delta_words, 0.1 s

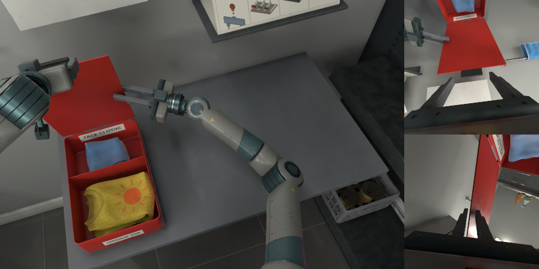R -310 810 702, -97 -11 20, -22 19 -96, 23. L -393 561 567, -25 53 81, -95 0 -30, 107. Base. Camera 1126, -5 83 55, 100 6 0

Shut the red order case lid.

R down 1 near 3 tipaway 1 close 1 L right 0 B500500500
